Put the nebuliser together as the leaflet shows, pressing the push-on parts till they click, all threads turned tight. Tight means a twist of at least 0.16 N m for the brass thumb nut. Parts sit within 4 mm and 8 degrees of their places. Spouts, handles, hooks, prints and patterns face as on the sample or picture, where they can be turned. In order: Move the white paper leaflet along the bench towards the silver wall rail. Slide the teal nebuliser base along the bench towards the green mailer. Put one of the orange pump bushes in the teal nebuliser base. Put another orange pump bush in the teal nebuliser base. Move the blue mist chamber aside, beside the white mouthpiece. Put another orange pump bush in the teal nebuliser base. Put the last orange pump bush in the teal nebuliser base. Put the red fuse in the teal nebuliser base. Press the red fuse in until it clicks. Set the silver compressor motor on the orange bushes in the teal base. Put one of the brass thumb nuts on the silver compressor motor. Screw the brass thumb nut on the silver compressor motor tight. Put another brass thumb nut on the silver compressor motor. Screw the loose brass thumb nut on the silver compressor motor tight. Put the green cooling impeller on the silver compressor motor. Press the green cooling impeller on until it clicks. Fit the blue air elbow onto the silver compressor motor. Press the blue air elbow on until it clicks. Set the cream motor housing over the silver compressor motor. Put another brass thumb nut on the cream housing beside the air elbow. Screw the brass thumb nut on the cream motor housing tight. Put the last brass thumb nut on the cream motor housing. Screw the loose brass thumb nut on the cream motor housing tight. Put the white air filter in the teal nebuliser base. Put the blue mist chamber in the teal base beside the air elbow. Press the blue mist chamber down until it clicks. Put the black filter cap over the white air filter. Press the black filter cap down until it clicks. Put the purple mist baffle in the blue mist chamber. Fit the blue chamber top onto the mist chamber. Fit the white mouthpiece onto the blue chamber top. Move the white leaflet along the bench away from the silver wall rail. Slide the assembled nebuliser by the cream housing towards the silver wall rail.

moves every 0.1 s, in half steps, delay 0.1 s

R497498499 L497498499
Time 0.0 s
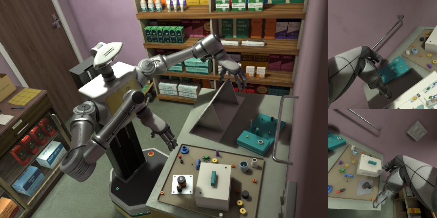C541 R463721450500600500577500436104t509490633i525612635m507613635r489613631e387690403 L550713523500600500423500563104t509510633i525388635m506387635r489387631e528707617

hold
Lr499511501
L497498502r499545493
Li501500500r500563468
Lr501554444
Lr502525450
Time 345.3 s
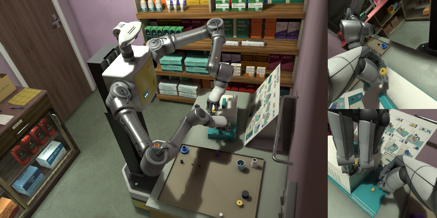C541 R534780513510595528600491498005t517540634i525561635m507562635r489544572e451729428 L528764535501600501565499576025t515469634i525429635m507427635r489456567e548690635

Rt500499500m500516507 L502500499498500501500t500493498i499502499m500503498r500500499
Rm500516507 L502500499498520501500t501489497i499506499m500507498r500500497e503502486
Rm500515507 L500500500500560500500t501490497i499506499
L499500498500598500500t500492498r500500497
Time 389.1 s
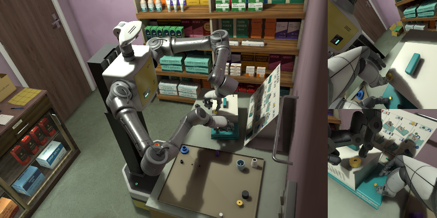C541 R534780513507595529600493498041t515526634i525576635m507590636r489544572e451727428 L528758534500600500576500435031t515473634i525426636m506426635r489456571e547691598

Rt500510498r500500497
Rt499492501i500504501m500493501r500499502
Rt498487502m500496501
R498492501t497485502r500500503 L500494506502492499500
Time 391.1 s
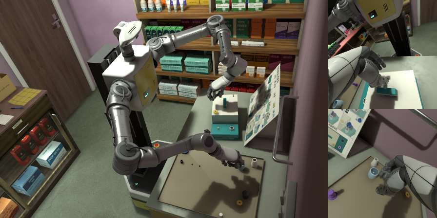C541 R536776445505599510597497478036t514524635i525577636m507577635r489544572e428703415 L534754553494599510596503529031t515473634i525426636m506426635r489456571e547684632

R502508390491510503500 L508502527503462503500
R503510392491510505500 L508500527503462503500
R504514396491510505500e516494503 L508500527503462503500
R503516405491510503500 L510502528501460504500
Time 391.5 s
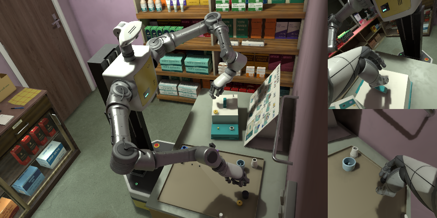C541 R536778422502600505596499471036t514524635i525577636m507577635r489544572e426701415 L536754558489599510584504554031t515473634i525426636m506426635r489456571e545683643

R500520419493508503500 L510504528501460504500e481488547
R500522442494506502500 L510502528501460504500
R500524466 L509500529501460504500
R499520485 L509502529501460504500
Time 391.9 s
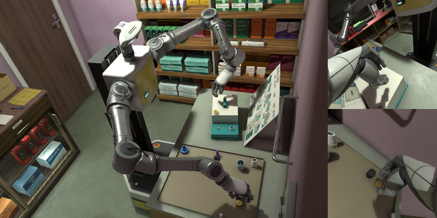C541 R537783407500600501594500467036t514524635i525577636m507577635r489544572e428702415 L538755563484598507565505576031t515473634i525426636m506426635r489456571e541681654

L509504529501462504500
R499500503 L509504529501462504500
L509504529500460504500
L509504529500460504500
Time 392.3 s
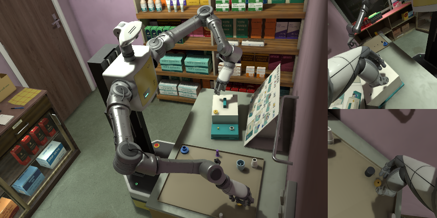C541 R537785406500600500594500467036t514524635i525577636m507577635r489544572e429703416 L540756568479598503542506591031t515473634i525426636m506426635r489456571e536679664

L509506529500462504500e473488538
L509506529500462504500e474488533
L509504529500460504500e472490534
L509506529500460504500e470490535
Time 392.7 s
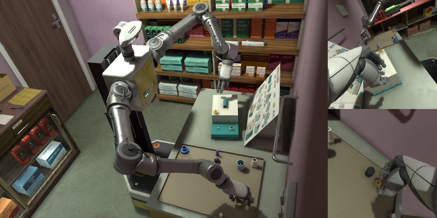C541 R537785406500600500594500467036t514524635i525577636m507577635r489544572e429703416 L542757573476597497518507598031t515473634i525426636m506426635r489456571e530677673

L509504529499460503500e469488533
L506506528497462503500e471490530
L507506530497462503500
L509508529499460503500
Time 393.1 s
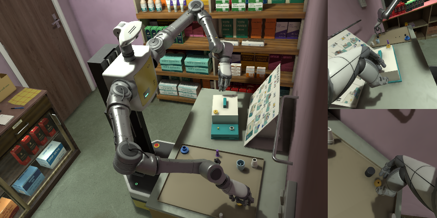C541 R537785406500600500594500467036t514524635i525577636m507577635r489544572e429703416 L544758578475596490490508599031t515473634i525426636m506426635r489456571e523674680

L509508529499460503500
L507510530497460503500
L507510530497460503500
L506510528497460503500
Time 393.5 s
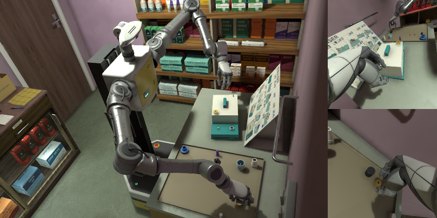C541 R537785406500600500594500467036t514524635i525577636m507577635r489544572e429703416 L546760584477595480459509591031t515473634i525426636m506426635r489456571e516673687

L504510528497460503500
L504510528494460502500
L507512530494460502500
L506514528494460502500
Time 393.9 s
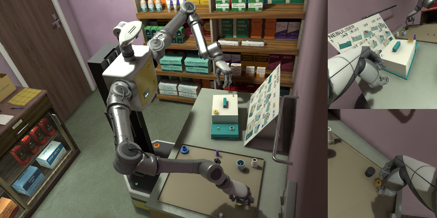C541 R537785406500600500594500467036t514524635i525577636m507577635r489544572e429703416 L547762589481594473438509578031t515473634i525426636m506426635r489456571e509678694

L506518528496460501500
L505520524496464500500
L505522519496472500500
L502520512496482501500
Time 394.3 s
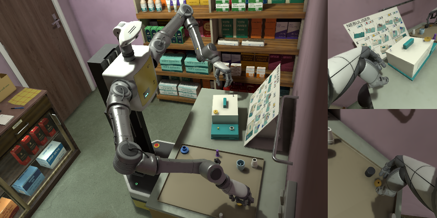C541 R537785406500600500594500467036t514524635i525577636m507577635r489544572e429703416 L549766594488593466419510558031t515473634i525426636m506426635r489456571e503685699

L500510506498492501500
hold
hold
hold
L498500501
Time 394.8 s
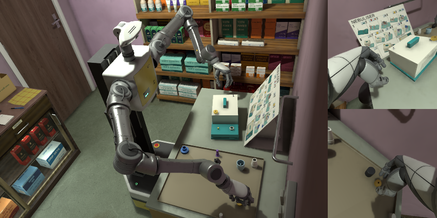C541 R537785406500600500594500467036t514524635i525577636m507577635r489544572e429703416 L550768595491593464415511551031t515473634i525426636m506426635r489456571e502687700

R498500501500502500500
R500510500
R500522500t501503500i500498500m500498500
R499524498t501506500i500494500m500494500
R500520500t501506500m500491500
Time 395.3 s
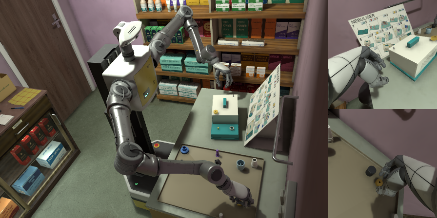C541 R537788406500600501594500466034t514526635i525576636m507576635r489544572e430705416 L550768595491593464415511551031t515473634i525426636m506426635r489456571e502687700

R498510501t501506500i500494500m500495500
R496504501t501505500i500494500m500495500 L498498501
Rt500501500i500498500m500499500
R498498501t500505498i500497499m500496499r500500499
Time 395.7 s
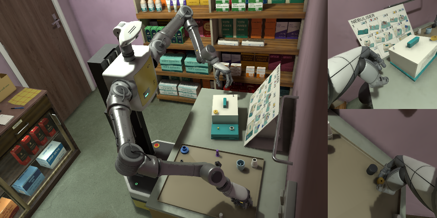C541 R537790406500600500594500466021t515532635i525569636m507569636r489544572e430707416 L550768595491593464415511551031t515473634i525426636m506426635r489456571e502687700

Rt501511497i500495498m500495498r500500497
Rt501513496i499494498m500494497
R498494501t500508498i499496499m500496499r500500497
R500480504t500508498i499496499m500496499r500500497
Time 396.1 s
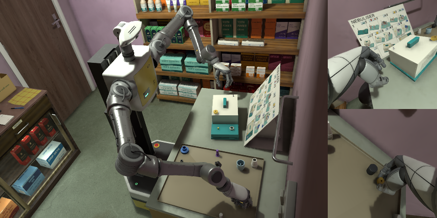C541 R537790405500600500594500466018t516534634i526568635m507567635r489544569e430707416 L550768595491593464415511551031t515473634i525426636m506426635r489456571e502687700

R499462509500498500500t500508498r500500497
R502446527500494500500t500508498r500500497
R505440547498488501500
R509440571500484500500t500508498r500501497e506466500
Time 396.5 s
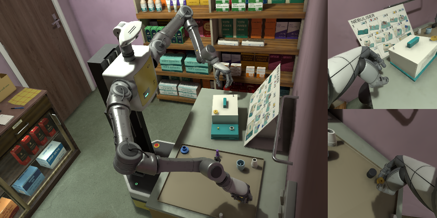C541 R538783409500600500595500468018t516534634i525568635m507567635r489544565e429704416 L550768595491593464415511551031t515473634i525426636m506426635r489456571e502687700

R513446591500478500500e514468503
R514452606500476500500t500509498i499495499m499495498r500501497e518474504
R516458611500474500500t501511497i499494498
R515462614503474501500t501512497i499493498m500494498r500501498
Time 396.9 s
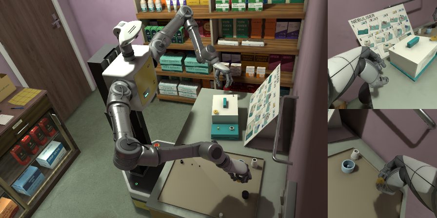C541 R540773425500600499598500481018t516534634i525568635m507567635r489545563e430697416 L550768595490593464415511551031t515473634i525426636m506426635r489456571e502687700

R515468614503472501500t501512497
R515470614500472500500t500511497i499494498m500495498r500502499
R515474616500472500500t501512496e549496516
R515476616500474500500t500508498i500496499m500496498e554490518
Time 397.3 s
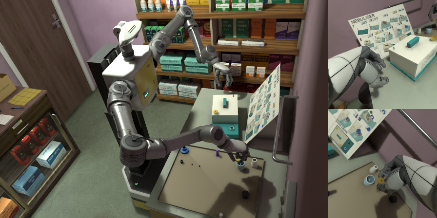C541 R544766451500600499600500502017t516534634i525568635m507566635r489546560e436696417 L550768595490593464415511551031t515473634i525426636m506426635r489456571e503687700

R515478616502474499500t500509498i500495499
R515480616502472499500t500508498i499496499
R513482617503472501500t500508498
R515484616500472500500t500508498i499496499
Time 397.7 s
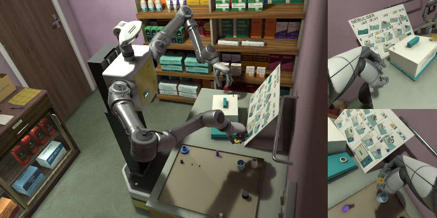C541 R547762475500600500598500521018t516533634i526568635m507566635r489547560e447694421 L550768595491593464415511551031t515473634i525426636m506426635r489456571e502687700

R516484618500472500500t500508498
R515486616500472500500t500508498e571498542
R514486618502472499500t500508498e571490546
R513488617502474499500t500508498
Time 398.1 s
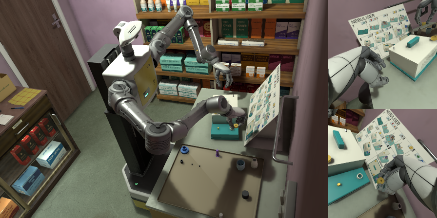C541 R551760496500600499592500538018t516533634i526568635m507566635r489547560e461694429 L550768595490593464415511551031t515473634i525426636m506426635r489456571e502687700

R515488616500474500500t500510497i499495498
R515488616502472499500t501511497i499494498m499495498
R513492617502472499500t500508498i499496499m499496499
R515494616502472499500t500509498i499495499
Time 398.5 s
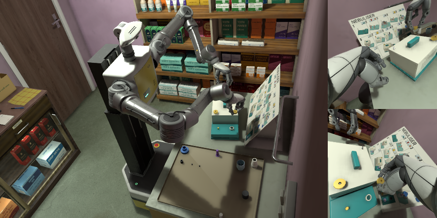C541 R555758523500600500582500557017t516534634i525568635m507566635r489547560e475693440 L550768596491593464415511551031t515473634i525426636m506426635r489456571e502687700

R515492616500472500500t500508498i499496499e565492576
R513494617500474500500t500509497i499495498m500496498e563496583
R513498615501474497500t500511497i499494498m500495498e557498585
R511502605501476497500t500512496
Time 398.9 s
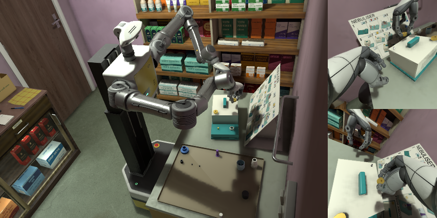C541 R558757544499600499571501570018t516534634i525568635m506566635r489547560e489692455 L550768595490593464415511551031t515473634i525426636m506426635r489456571e502687700

R511504586502480499500t500512497m500495498
R506510562502486499500t500512497
R503514537501490497500t500511497
R499510515t500510497m500496498
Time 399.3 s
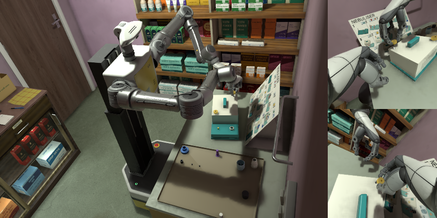C541 R560759564499600500559501580017t516534634i525568635m506566635r489547560e497693470 L550768596490593464415511551031t515473634i525426636m506426635r489456571e502687700

R499502503t500508498i500496499
Rt500508498
Rt500508498
Rt500508498
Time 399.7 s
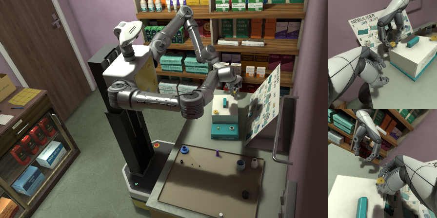C541 R561760565500600500558500581018t516534634i526568635m506566635r489547560e498695472 L550768595490593464415511551031t515473634i525426636m506426635r489456571e502687700

Rt500508498m500497499
R495498498t500508498
Rt500508498
Rt499508498
R497498497t499508498
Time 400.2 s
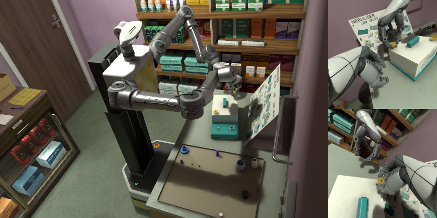C541 R561760565500600500558500581018t516533634i526568635m507566635r489547560e497695471 L550768595490593464415511551031t515473634i525426636m506426635r489456571e502687700

Rt499508498
Rt499508498
Rt499508498
R495502498t499508498
R495504498t499508498
R495506498t499508498
R497506499t499508498
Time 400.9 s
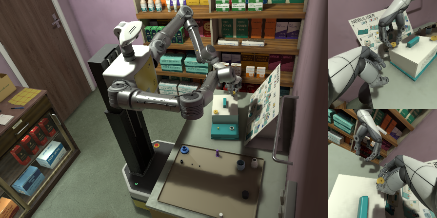C541 R560760565500600500558500581018t516533634i526568635m507566635r489547560e497695471 L550768596490593464415511551031t515473634i525426636m506426635r489456571e502687700

R497506499t499508498
R497506499t499508498
R496506500t499508498
R497506499t499508498i499495499
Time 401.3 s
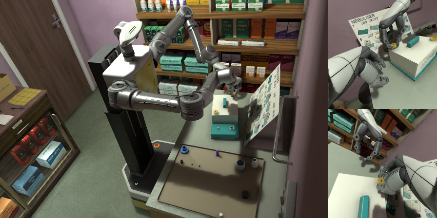C541 R560762564500600500558500581018t516534634i526568635m507567635r489547560e497696471 L550768596491593464415511551031t515473634i525426636m506426635r489456571e502687700

R497506499t499508498
Rt499508498
Rt499508497m500496498
Rt499509497i499494498m500495498
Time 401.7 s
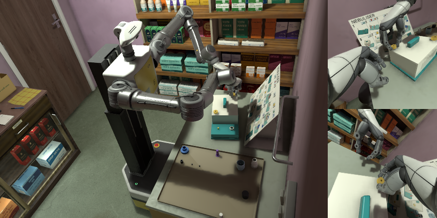C541 R560763565500600500558500581018t516534634i526568636m507567635r489547560e497697471 L550768596491593464415511551031t515473634i525426636m506426635r489456571e502687700

Rt499511497i499493498
R497500499t499511497m500494498
Rt500506499i499497499m500497499
Rt500500499i500501500m500501500
R497498499t500499500
Ri500501500m500501500
Rt500499500i500501500m500501500
Rt500499500i500501500m500502500
R496490500t499496500i500505500m500505500
R496476500t499496500m500505500r500498505
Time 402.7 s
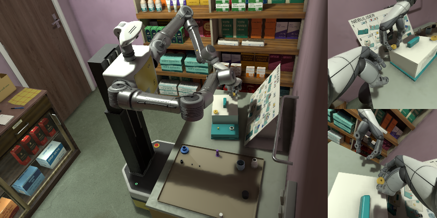C541 R560764564500600500558500581022t516532634i526570635m507569635r489547560e497698471 L550768595490593464415511551031t515473634i525426636m506426635r489456571e502687700

R496464495501502502500i500503500m500504500
R494458489501504502500t500498500r500499506
R488460474503510503500t501504500i500496500m500496500r500498507 L500494494502496499500
R483464459505518502500t501507501i500492500m500492500e478478459 L501488485504492499500
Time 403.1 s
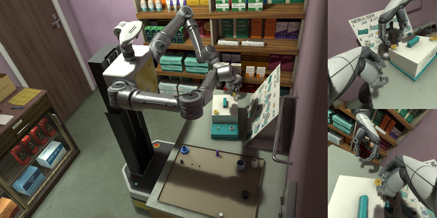C541 R560758564500600500559500580030t515528634i526574635m507574635r489545565e497694470 L550768596490593464415511551031t515473634i525426636m506426635r489456571e502687700

R474474441508526505500t502510501i500489500m500489500 L503480473507488497500
R469482428509532507500t500501500i500499500m500499500 L506474464512482498500
R470492432508532505500t500506498i499496499m500497499r500500499 L507472461515480499500
R476498447508526504500t500502500i500497500m500498500r500500501 L505476468513484500500e543506471
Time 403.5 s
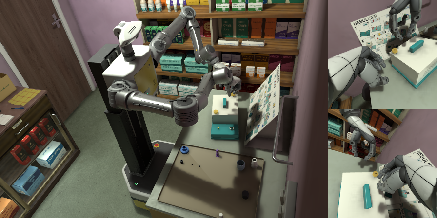C541 R555752553497600506572498569013t516536635i526565636m507565635r489543571e490691459 L551765591494594468411510544031t515473634i525426636m506426635r489456571e507689698

R482500462505518502500i500495500m500496500 L505482475510488498500e542486465
R484502468505516502500t500502501i500497500m500497501r500500501 L504484475508488499500e547460455
R484502468505516502500t500503499i499498499m500498499 L504482475508488499500e549436443
R480504456507520502500t500501500i500499500m500500501 L505478468510484498500e556420426
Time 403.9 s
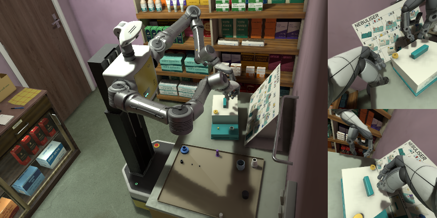C541 R551753544496599511583497556007t517539635i526562635m507562635r489543572e484694450 L553761585498597475406507534031t515473634i525426636m506426635r489456571e515686691

R476506447508524504500m500501500 L509474462515480499500e560414409
R473512438510528503500t500500501m500500501 L512472457517478500500e560426397
R470518430511532502500m500499500 L513472450520476501500e559446395
R465526423511536502500t500501500 L514474446520472501500
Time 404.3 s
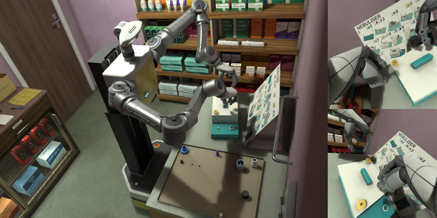C541 R547754533497598518592495540006t517539635i526561635m507562636r489543572e477699441 L556757578501599484402504521031t515473634i525426636m506426635r489456571e526670674

R463536422511536502500 L514480446518472502500
R463546424513536500500 L512488451518476502500
R469556435510530498500 L509500460514482503500
R476560451508524499500 L506510470510486503500
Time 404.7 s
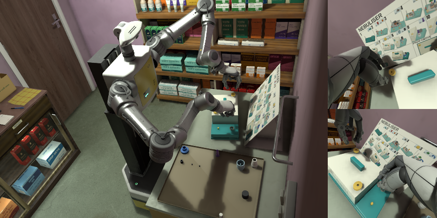C541 R541761520502597526598494518005t517540635i526561635m507561636r489543572e462710430 L559754570501600494400501505031t515473634i525426636m506426635r489456571e536663654

R486554473504514500500e469544490 L503522484507490502500
R492544490 L500526494
R497526499 L499518498
hold
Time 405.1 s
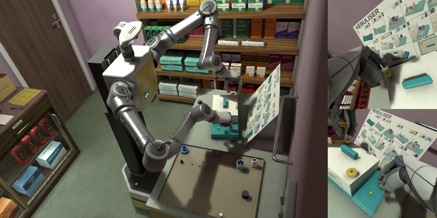C541 R538772512505595529600493506005t517540635i526561635m507561636r489543572e454720427 L560757565500600500400500498031t515473634i525426636m506426635r489456571e540663643

hold
hold
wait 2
R501498502 L497498499
hold
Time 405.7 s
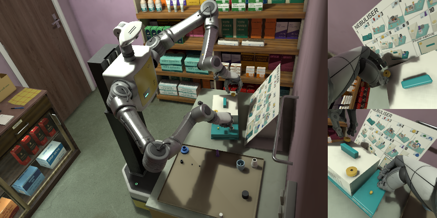C541 R538773512505596529600493506005t517540635i526561635m507561636r489543572e454721427 L560758565500600500400500498031t515473634i525426636m506426635r489456571e540664643

hold
hold
R498504501 L498508501
R498512501 L499520503e507510491
R498516501 L499524503
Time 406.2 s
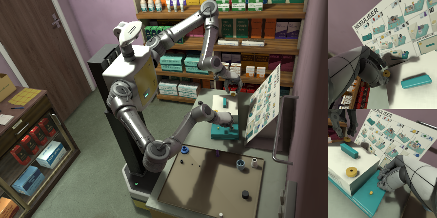C541 R538773513505596529600493506005t517540635i526561635m507561636r489543572e454721427 L560758565500600500400500498031t515473634i525426636m506426635r489456571e540664642

R498516501499502498500 L498518501
R498516501 L496510501
R498516501 L496502501
R498516501 L498498501
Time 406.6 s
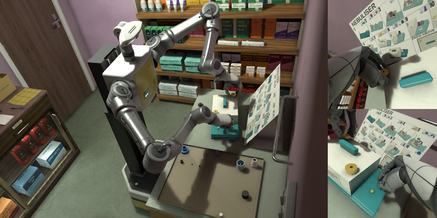C541 R538777513506596529600492505005t517540635i526561635m507561636r489543572e453724428 L560763565500600500400500498031t515473634i525426636m506426635r489456571e542666641

R498514501
R498514501
R498516501
R496520500
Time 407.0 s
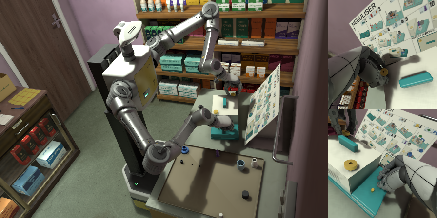C541 R539780513506596529600492505005t517540635i526561635m507561635r489543572e453727429 L560763565500600500400500498031t515473634i525426636m506426635r489456571e542667641

R496524500501500502500
Rt500499500m500501501
hold
R497524499m500501502
